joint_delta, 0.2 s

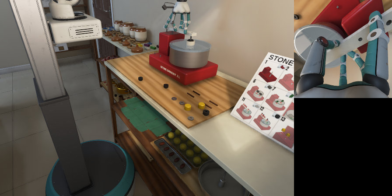R joints 2 41 83 0 56 -2, 678 -23 1111, 0 0 -100, 100 0 0, 31, tips 0 -27 146, 94 -30 144, 12 18 145, -12 18 146, -90 -30 145. Torso joints 854. Base. Camera -114 -933 1347, 45 72 -53, 85 -52 0

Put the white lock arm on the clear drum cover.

R501509502500489500485t500530481i500500500m509479493r491478492l500501500 B500500500
